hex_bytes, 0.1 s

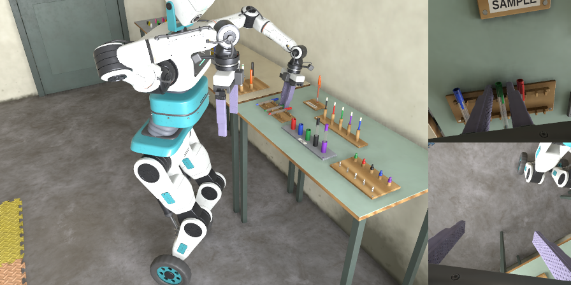R 18 563 1002, 0 100 0, 27 0 96, 128. L 302 865 1672, -22 97 -10, 42 0 -91, 26. Base. Camera 890, -2 54 84, 100 4 0

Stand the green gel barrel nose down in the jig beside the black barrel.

800800800800800800000800800800800800800EE8800800800
